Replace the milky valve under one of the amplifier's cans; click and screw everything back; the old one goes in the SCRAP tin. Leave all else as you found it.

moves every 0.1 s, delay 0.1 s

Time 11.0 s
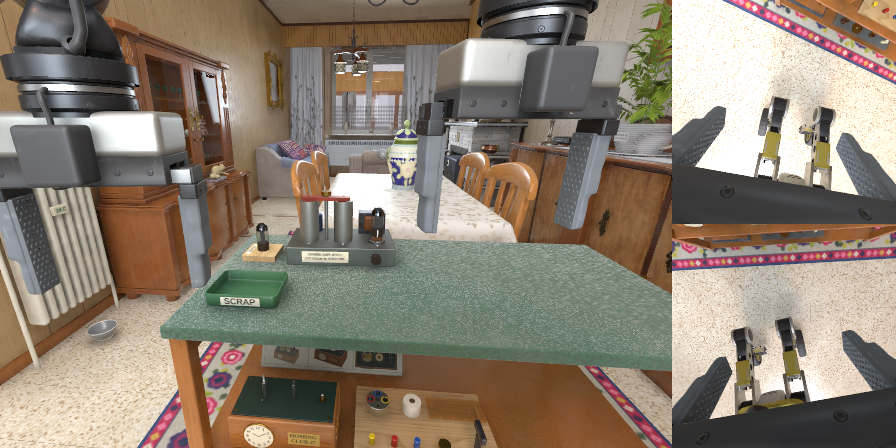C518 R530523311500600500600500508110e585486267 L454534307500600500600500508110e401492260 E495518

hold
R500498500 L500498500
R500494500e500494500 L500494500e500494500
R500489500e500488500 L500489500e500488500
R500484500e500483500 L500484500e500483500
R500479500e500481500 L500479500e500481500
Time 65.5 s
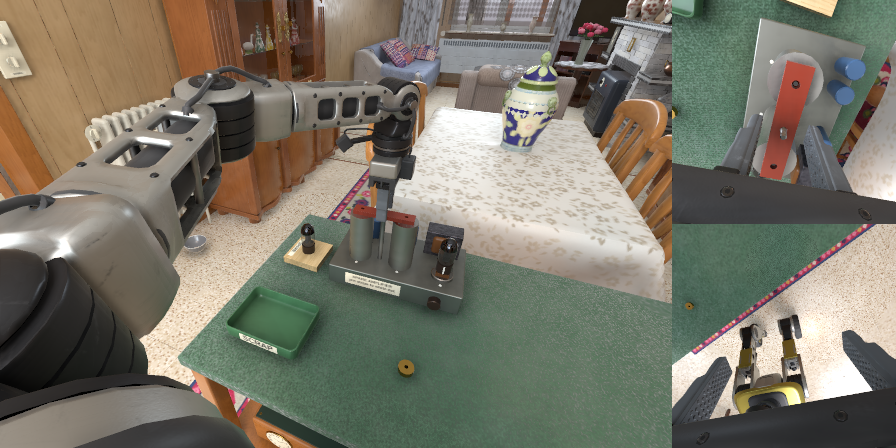C535 R584516255500600500570500428110e584478185 L522591383500600500535500594042e463531342 E545535

hold
L500500500500500500472
hold
hold
hold
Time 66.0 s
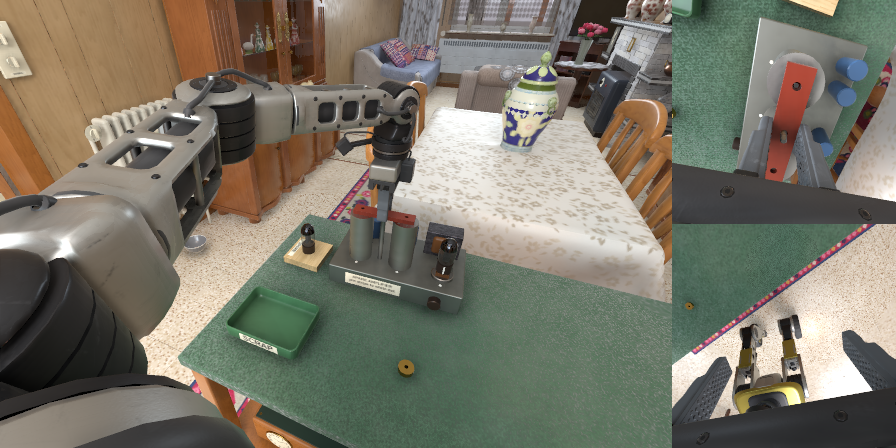C535 R584516255500600500570500428110e584478185 L522591383500600500535500594024e463531342 E545535

L500498500
L500487500
L500476498
L499478490
L498488481
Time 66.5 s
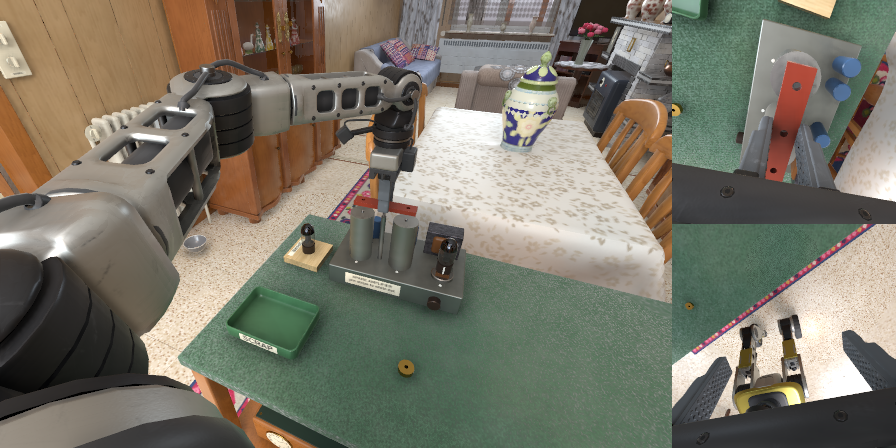C535 R584516255500600500570500428110e584478185 L522584381500600500535500594023e461528342 E545535

L496506471
L495522463
L495534462
L496540465
L497545469e493513500
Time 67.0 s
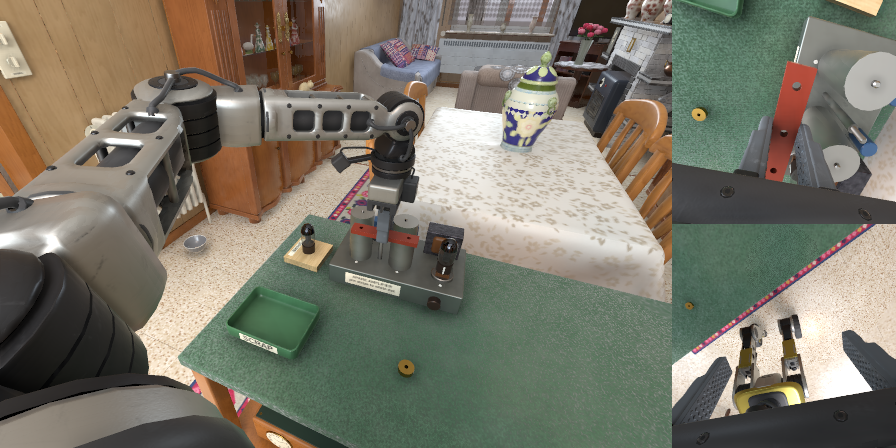C535 R584516255500600500570500428110e584478185 L519597363500600500535500594023e451532342 E545535

L497547474e497512500
L497550480
L498550485
L499545491
L500538496
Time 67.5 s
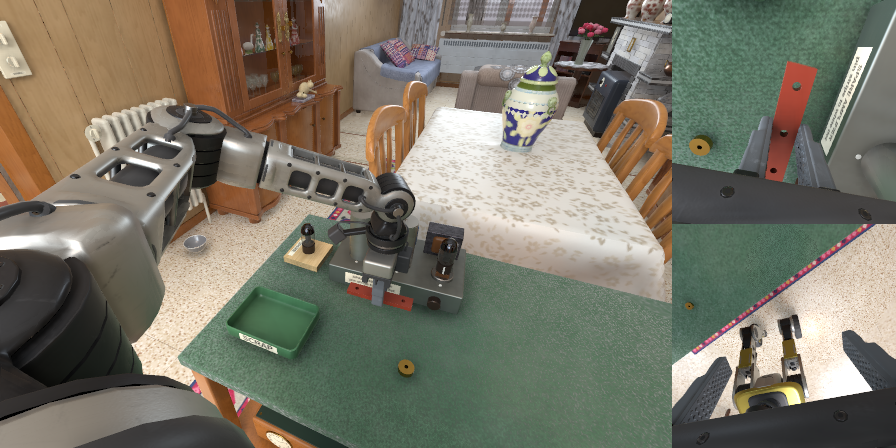C535 R584516255500600500570500428110e584478185 L518623352500600500535500594023e452541342 E545535

L500527499
L500518500
L500509501
hold
hold
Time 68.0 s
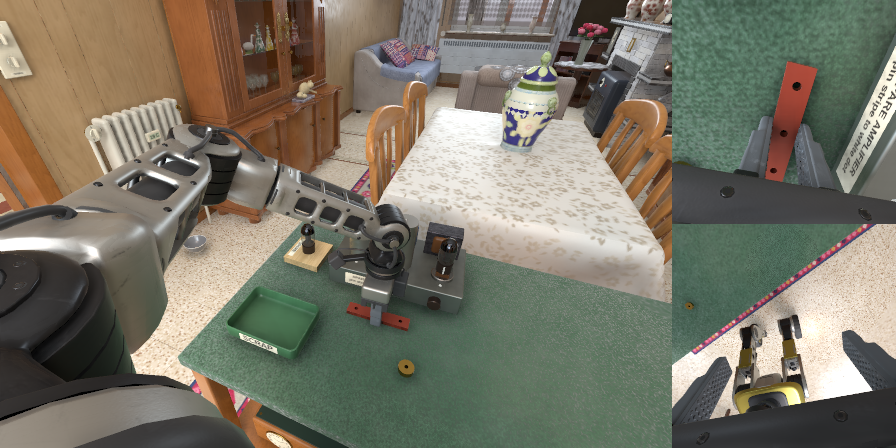C535 R584516255500600500570500428110e585478185 L518632352500600500535500594023e455545342 E545535

L500501500500500500540
L500501500500500500540
L500500500500500500532
hold
hold
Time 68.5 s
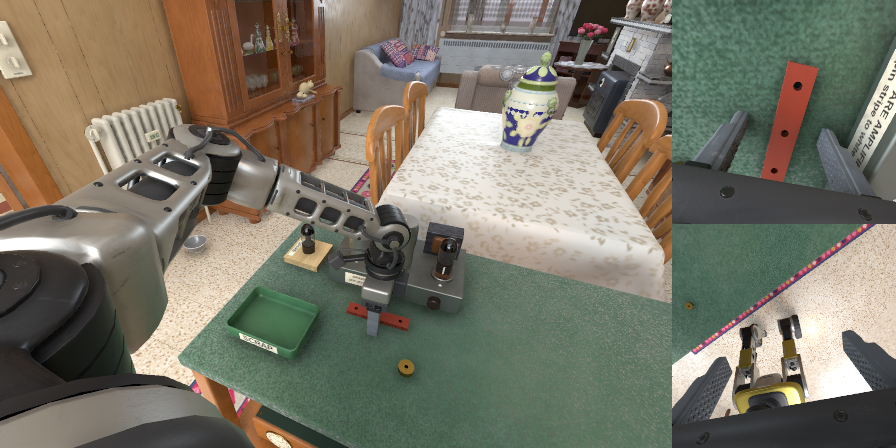C535 R584516255500600500570500428110e584478185 L518632352500600500535500594070e455545342 E545535

hold
L500498501
L500488500
L500476500
L500463501
L502454502e491480500
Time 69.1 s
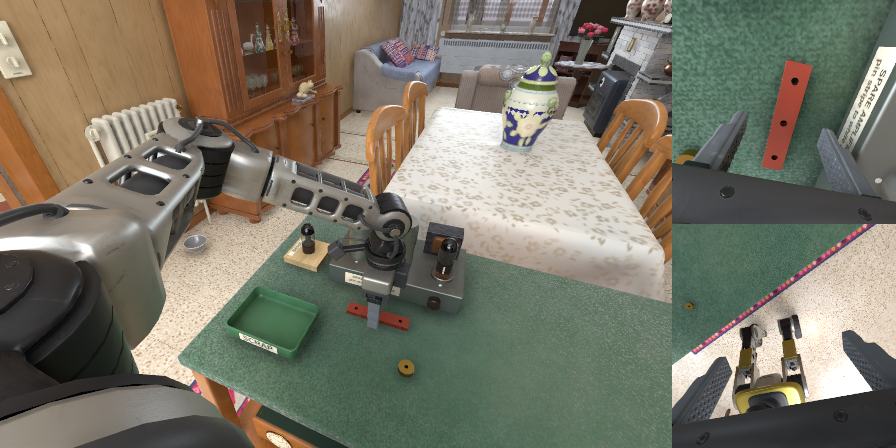C535 R584516255500600500570500428110e584478185 L518622353500600500535500594070e452541342 E545535

L503451505e494479500
L504451507e497481499
L506452511e502484500
L508454516e507485500
L512459523
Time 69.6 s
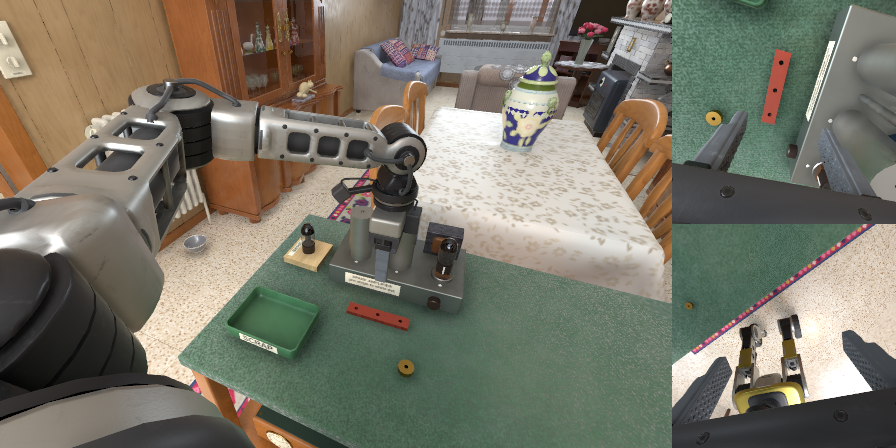C535 R584516255500600500570500428110e585479185 L521595358500600500535500594070e451531342 E545535

L516467530
L520480536
L521493538
L517503532
L511508523
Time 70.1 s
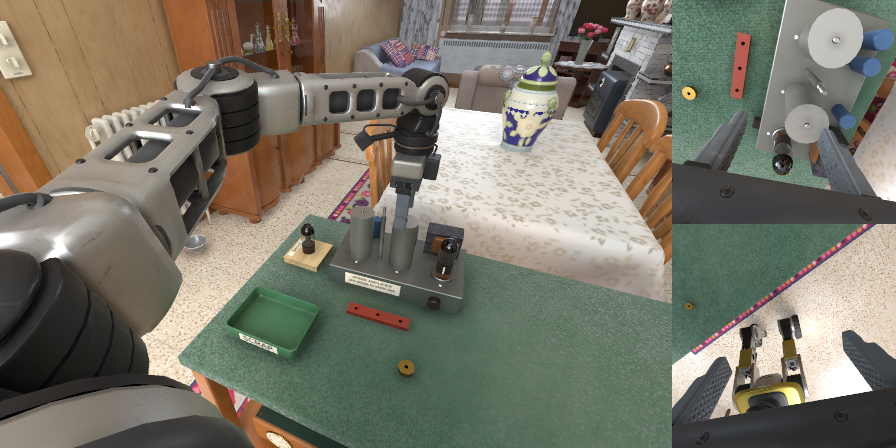C535 R584516255500600500570500428110e584478185 L531586376500600499535501594070e468528342 E545535

L505506512
hold
L500501500
hold
hold
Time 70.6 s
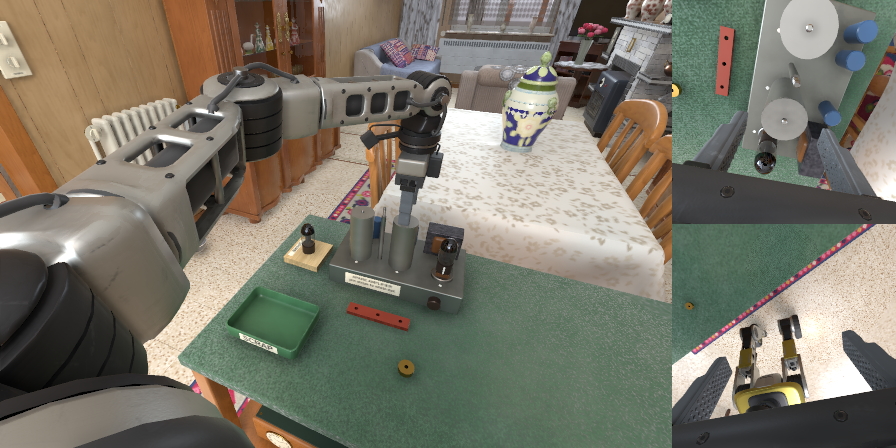C535 R584516255500600500570500428110e584478185 L532587379500600500535500594070e471529341 E545535

hold
L500509501
L500519501
L501523500
L501523500
L500519500
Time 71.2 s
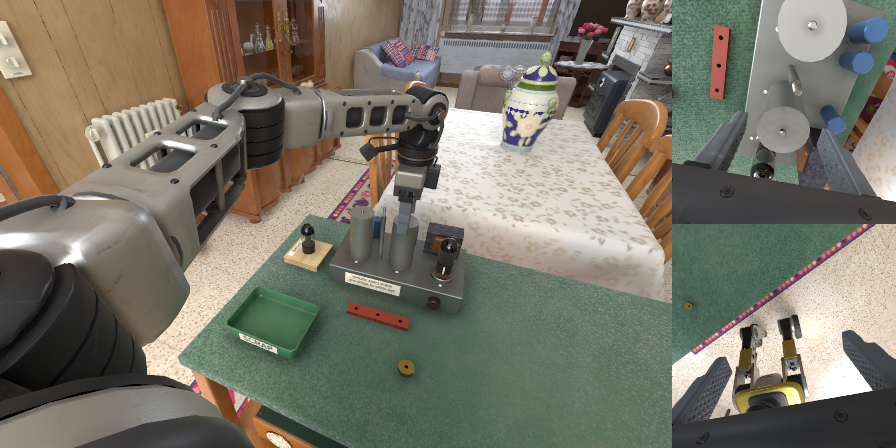C535 R584516255500600500570500428110e584478185 L532595379500600500535500594070e472534341 E545535

L500514500
L500507500
hold
hold
L500500500500501500468
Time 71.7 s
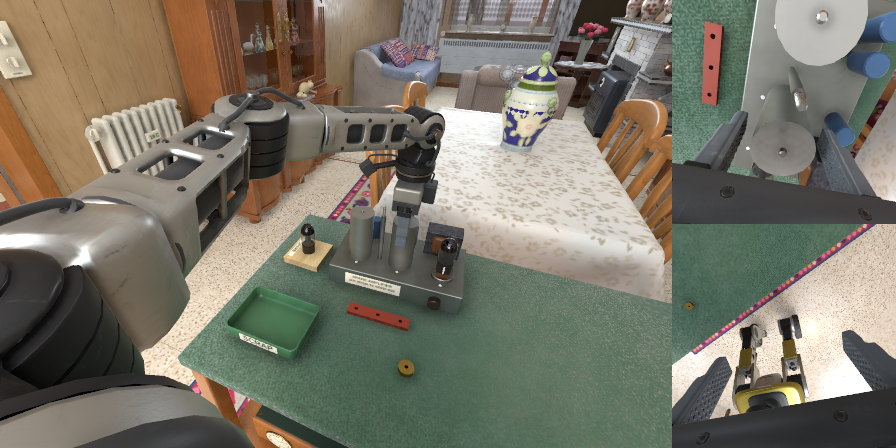C535 R584516255500600500570500428110e584479185 L532600379500600500535500594070e472535341 E545535

hold
hold
hold
L500499501
L500494501
L500487501
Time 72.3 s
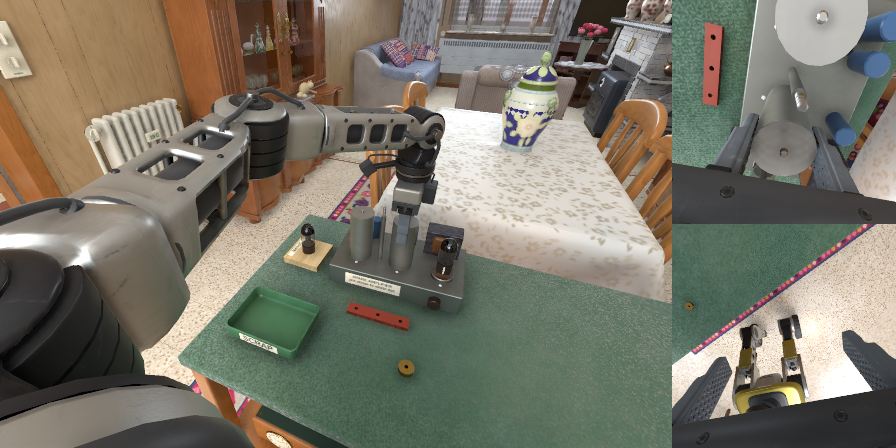C535 R584516255500600500570500428110e584478185 L532600379500600500536500593050e472535341 E545535

L500478500
L500470499
L500460500
L500456500
L500462500500500500500
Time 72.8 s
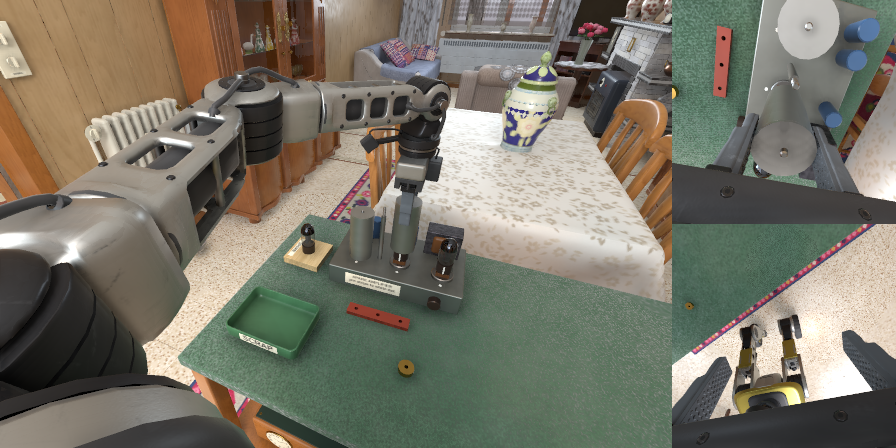C535 R584516255500600500570500428110e584478185 L532583379500600500536500593050e471527341 E545535

L500473500e501485497
L500486500
hold
hold
L500500500
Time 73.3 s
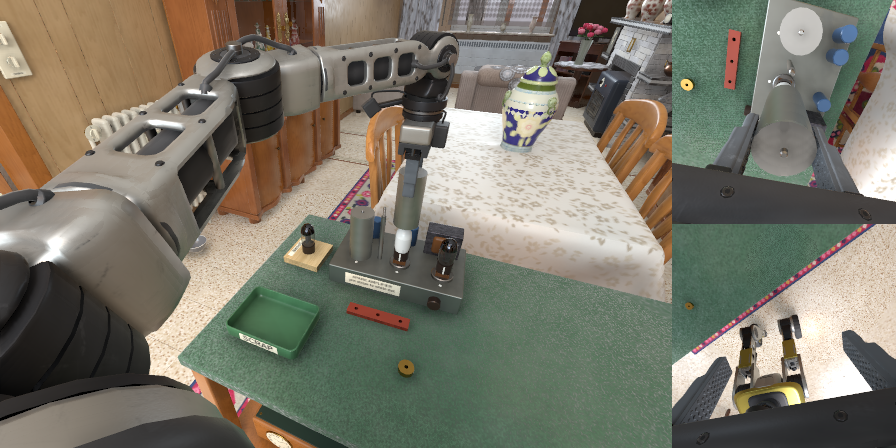C535 R584516255500600500570500428110e584478185 L532574379500600500536500593050e472523340 E545535

hold
L502497497
L505493492
L509496483
L513506473
L516517468
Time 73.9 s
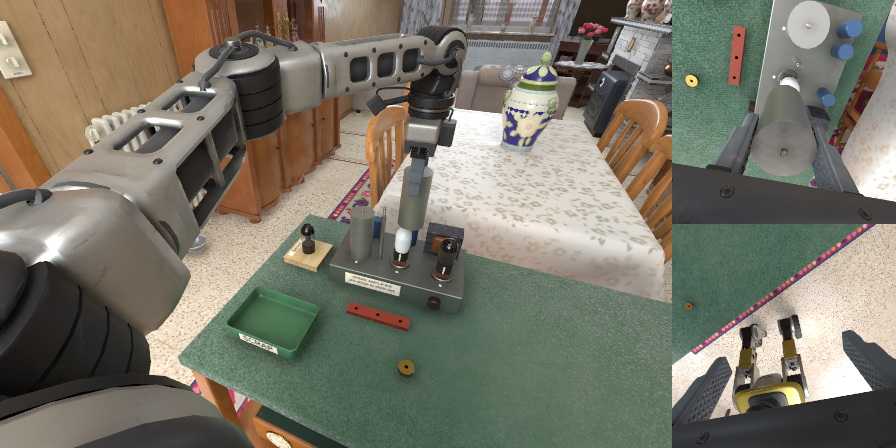C535 R584516255500600500570500428110e584478185 L535572374500600500536500593050e471523340 E545535

L518524466
L519528465
L518530466
L517532468
L516533469
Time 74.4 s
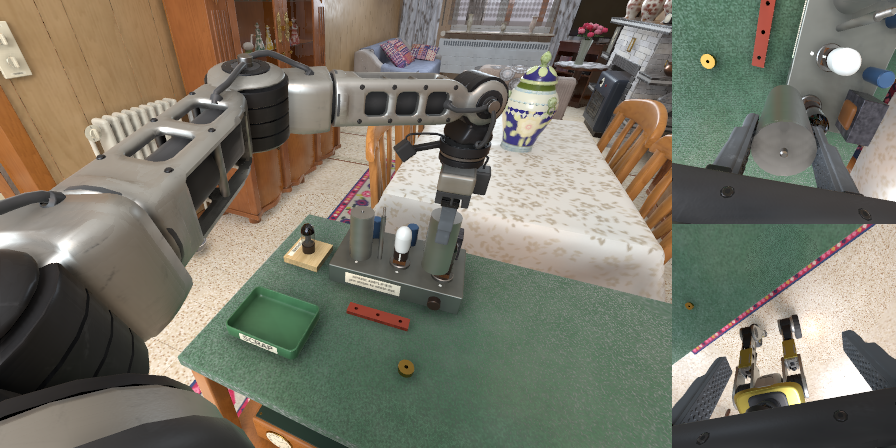C535 R584516255500600500570500428110e584478185 L545587355500600500536500593050e475528340 E545535

L515535471
L514536473500499499500
L512534478
L508530485e511511497
L504524492e508507498
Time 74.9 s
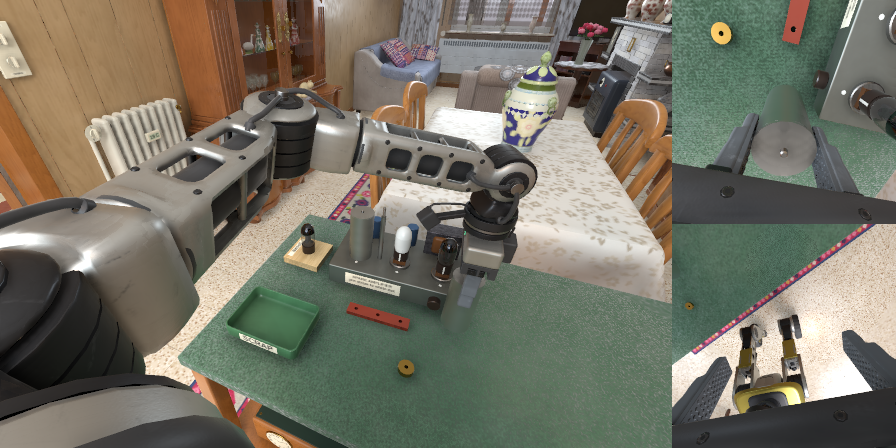C535 R584516255500600500570500428110e584478185 L552606340500600500535500594050e482536339 E545535

L502518497
L500511499
hold
hold
hold
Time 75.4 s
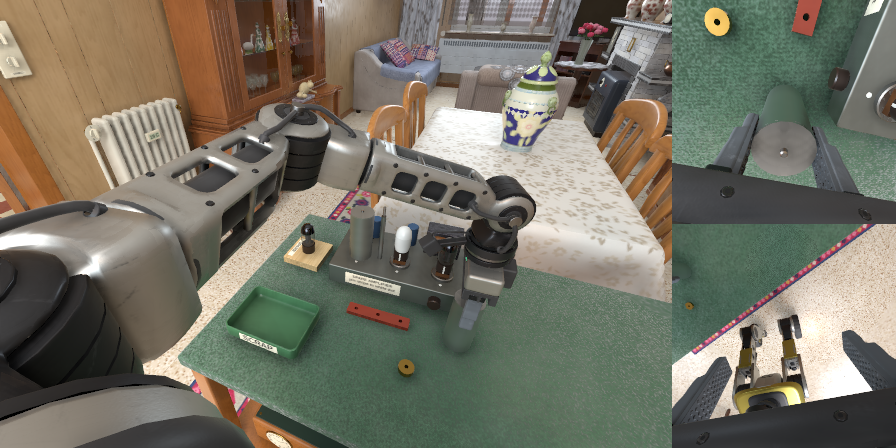C535 R584516255500600500570500428110e584478185 L553612339501600500535500594050e483538339 E545535

L500501500500500501520
hold
hold
hold
L500493501
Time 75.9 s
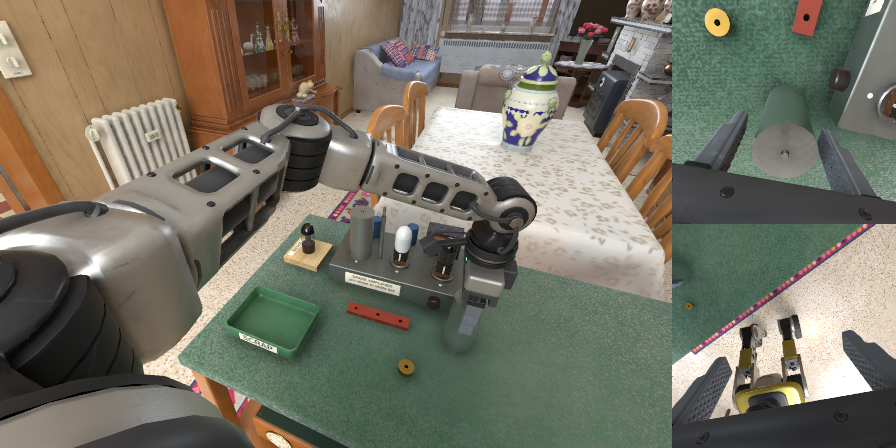C535 R584516255500600500570500428110e584478185 L553613339500600500535500594070e484538338 E545535

L500481501
L497469505
L493462513
L487464525
L481473536
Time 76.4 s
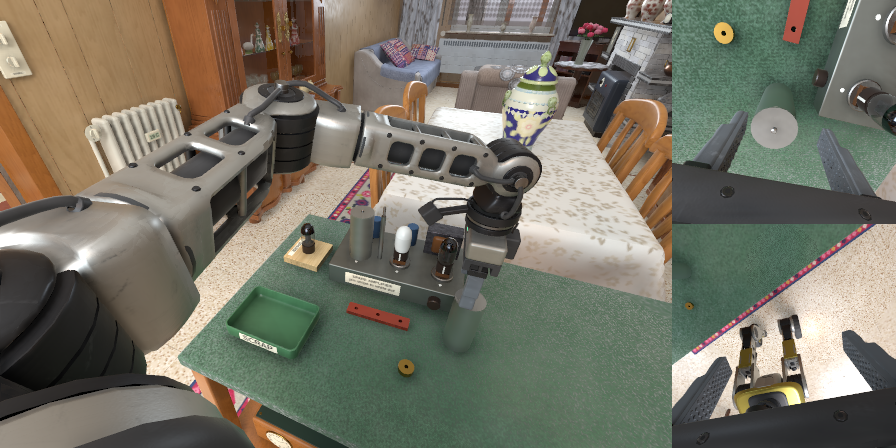C535 R584516255500600500570500428110e584478185 L550597345500600500535500594070e479531340 E545535

L478483543
L477490546
L476495546500500500500
L476499545
L479501540
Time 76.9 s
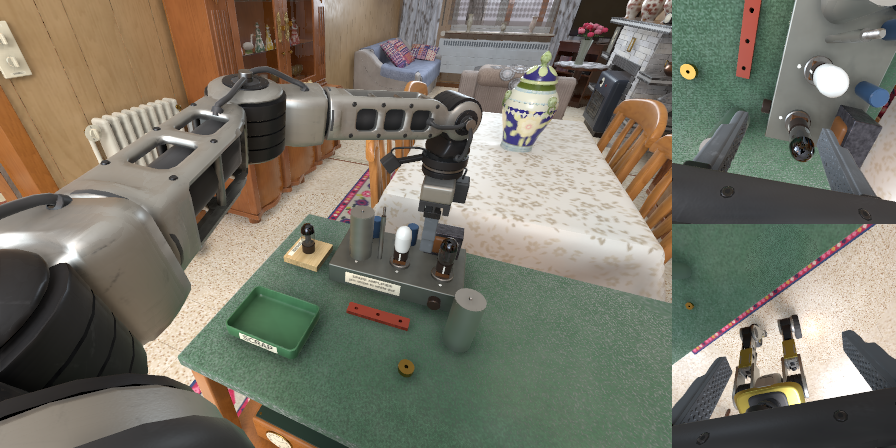C535 R584516255500600500570500428110e584478185 L537591370500600500535500594070e471530341 E545535

L484502531
L490502518
L496501507
hold
hold
